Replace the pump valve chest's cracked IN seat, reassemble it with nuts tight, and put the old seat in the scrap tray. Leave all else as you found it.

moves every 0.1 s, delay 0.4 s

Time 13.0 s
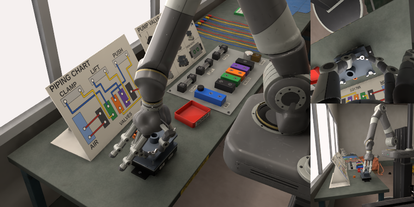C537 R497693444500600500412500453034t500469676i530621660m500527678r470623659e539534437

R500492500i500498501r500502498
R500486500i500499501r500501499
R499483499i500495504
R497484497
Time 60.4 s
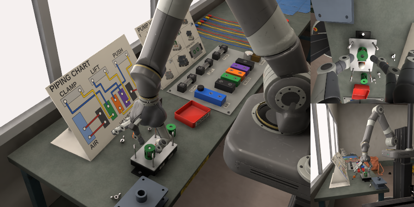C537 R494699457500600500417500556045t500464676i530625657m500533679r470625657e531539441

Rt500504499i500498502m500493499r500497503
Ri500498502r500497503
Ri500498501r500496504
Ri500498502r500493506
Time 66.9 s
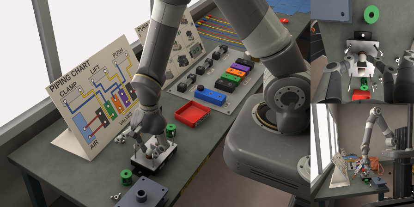C537 R494705457500600500417500556021t500477676i530618663m500522678r470618663e526543443

R483467481500479499500
R471485469500467500500
R464511462500460499500e476513490
R465531461500459499500
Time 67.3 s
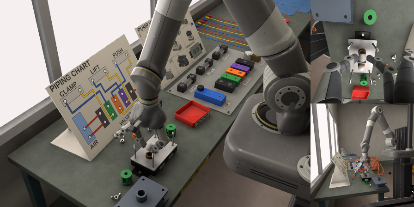C537 R493695456500600500415500553021t500477676i530617663m500522678r470618663e536536438

R475534471500469500500
R486527484500483501500
R495514494500493501500
R498505498
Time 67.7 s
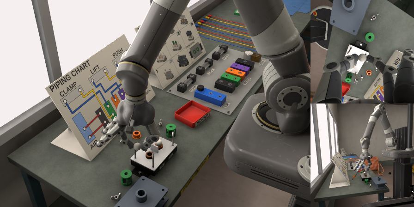C537 R480692442501600500400501505021t500477676i530618663m500522678r470618663e528540434

R499500500499500501500
hold
hold
Rt500504499i500499501r500499501
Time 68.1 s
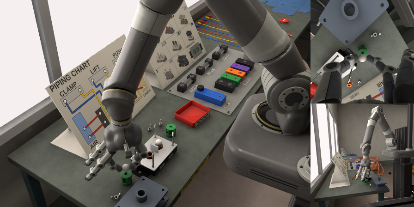C537 R475702436501600501402501481021t500477676i530618663m500522678r470618663e521546433

hold
hold
R501504501
R501507501
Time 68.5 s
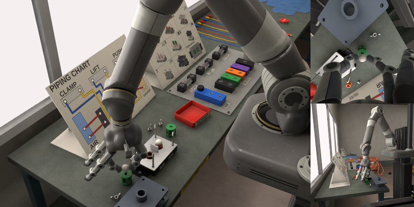C537 R475702436500600500402500481021t500477676i530618663m500522678r470618663e521546434

R500508500
R500507500
R500504500
R500502500
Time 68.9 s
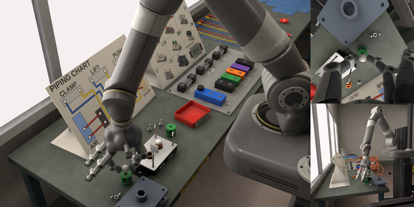C537 R475704436500600500402500481021t500478676i530617664m500522678r470617664e520547435

hold
hold
hold
Rt500502499m500498499
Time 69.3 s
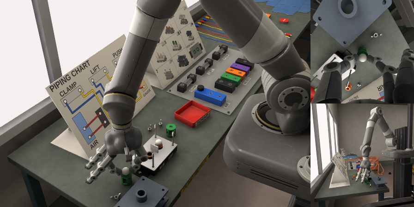C537 R475706436500600500402500481021t500478676i530617664m500522678r470617664e518548435

R500501500t500500499m500499500
Rt500498500m500501500
R500499500t500497500m500503500
R500491500t500496500m500504500
R500481500t500493500i500502498m500505500r500502498
R501468501t500495500i500505496m500503500r500505496
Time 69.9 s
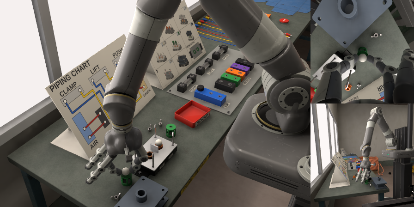C537 R475706436500600500402500481022t500477676i530617664m500523678r470617664e518548435

R503461503500502500500t500496500i500506494m500502500r500506495
R509466510500508500500t500495500i500506495m500503500r500506495
R516478519500516499500t500496500
R525490531500526499500i500503498r500502498
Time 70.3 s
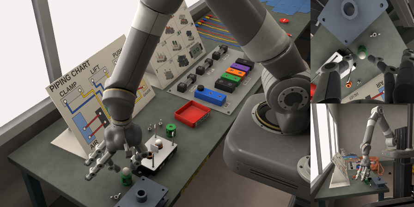C537 R475698436500600500402500481033t500471676i530618663m500528678r470618663e524543434

R533499539500533499500
R536511541500535500500
R533521539500533500500r500503498
R525524530500524499500i500502498
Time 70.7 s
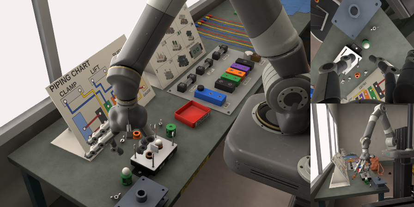C537 R480687442500600500400500499039t500468676i530624657m500530678r470624658e534537434

R516520519500515499500r500502498
R508511509501508500500
R503503502
hold
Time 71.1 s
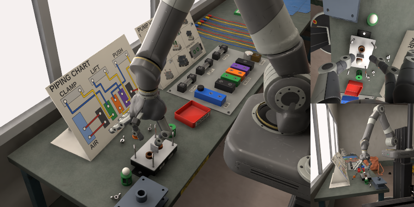C537 R496695460500600500414500551040t500467676i530623659m500531678r470624658e535537442

hold
hold
R500504500
R500508500
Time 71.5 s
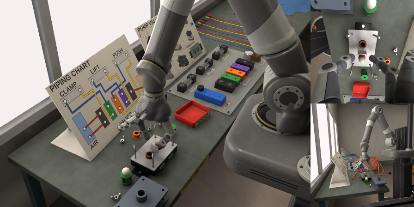C537 R498697462500600500418500557040t500467676i530623659m500531678r470625657e533538443

R500512500
R500514500t500505500i500502498m500495500
R500512500t500511500m500494500
R500508500
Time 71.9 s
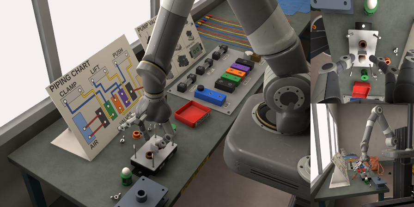C537 R498699462500600500418500557040t500467676i530623659m500531678r470625657e533538443

Rt500505500m500494500
R500501500t500501499m500497499
Rt500503498i500501499m500492497r500497503
Rt500506498i500496503m500489496r500493506
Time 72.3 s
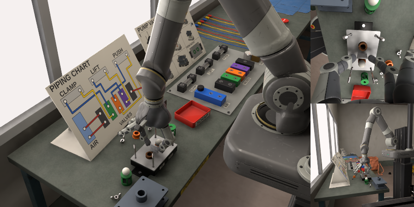C537 R498704462500600500418500557031t500472676i530622659m500526678r470625657e528542446

Ri500492506m500490497r500493506
Ri500492506r500492506
R500499500i500495504r500492506
R500493500i500499501r500492506
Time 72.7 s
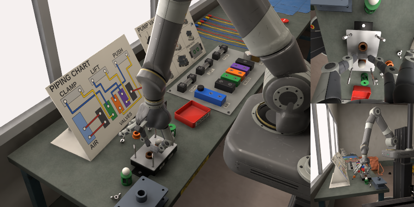C537 R498705462500600500417500557028t500474676i530620661m500525678r470622659e528542446

R500484500r500492505
R500471500i500499500r500492505
R500460500r500492505
R500458500r500492505
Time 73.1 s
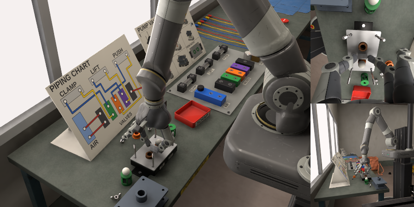C537 R498703462500600500417500557027t500474676i530609670m500525678r470613667e528542446

R499463499
R494477497
R486490493
R473497486
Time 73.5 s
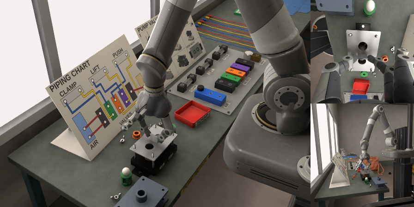C537 R498688462499600501417499556027t500474676i530603673m500525678r470603673e542533440

R460499479
R453500474
R449500473499499500500
R448500473
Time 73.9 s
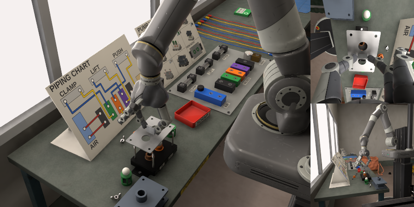C537 R491682459500600500417500556027t500474676i530602674m500525678r470600675e544532436

R449503473500500501500
R452514473
R456526476
R468537483
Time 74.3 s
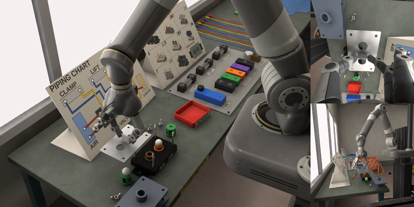C537 R472682449501600500417501556027t500474676i530602674m500525678r470600675e535536433

R481543491
R492544496
R498541500
R501530502
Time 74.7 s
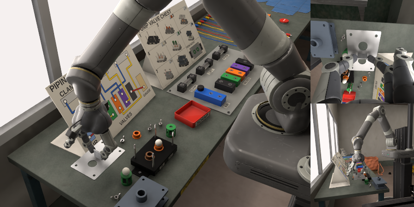C537 R451693437501600500417501556027t500474676i530602674m500525678r470600675e516550428

R502518502
R502508501
hold
hold
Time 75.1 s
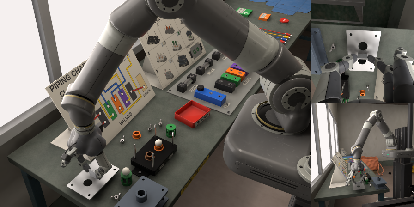C537 R448710436501600500417501556027t500474676i530602674m500525678r470600675e506561428

hold
hold
R500500500t500505498i500505497m500493498
R500501500t500502500i500502499m500498500
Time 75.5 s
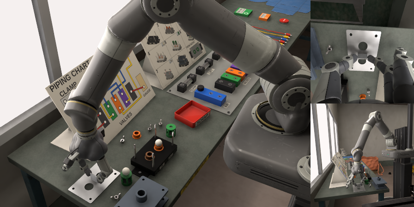C537 R449712436500600500417500556027t500474676i530602674m500525678r470600675e505562429

Rt500499500i500501500m500501500
R500498500t500498500i500499501m500502500
R500491500t500496500m500503500
R500481500t500495500m500504500
R500468500t500495500i500509494r500512493
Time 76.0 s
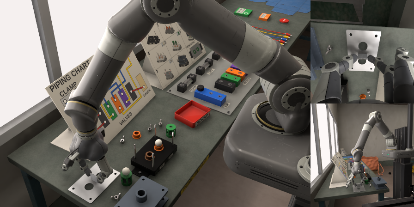C537 R449712436500600500417500556028t500474676i530604673m500525678r470600675e505562429

R502458501t500498500i500512492m500501500r500514491
R510457505i500518487r500513491
R521462510i500513491r500510493
R534475516r500512490
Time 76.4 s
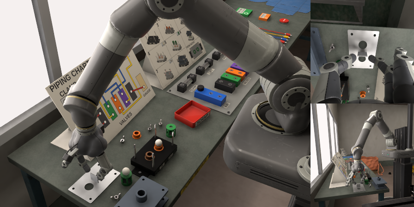C537 R449706436500600500417500556036t500470676i530601675m500529678r470600675e507560428

R546488521r500510492
R552496524i500507494
R553499525i500507494r500503497
R552503524
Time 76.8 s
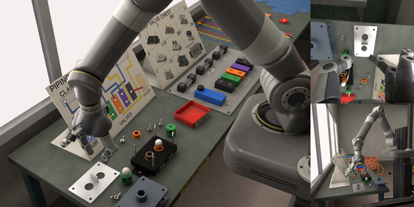C537 R457688440499600500417499556038t500468676i530617664m500530678r470618663e522544430

R550509522
R540522518
R528533513
R514532507
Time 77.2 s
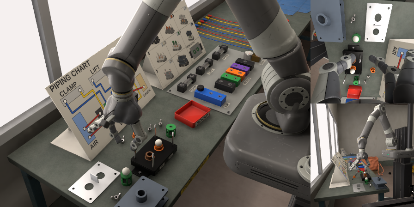C537 R481688451499600500417499556038t500468676i530624658m500530678r470624658e534537435

R505523502
R501511500
R500503500
R500500500
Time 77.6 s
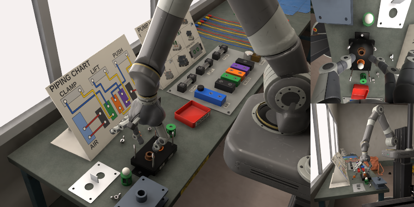C537 R494700457500600500417500556038t500468676i530624657m500530678r470624657e530540442

hold
hold
hold
R500503500
R499506500
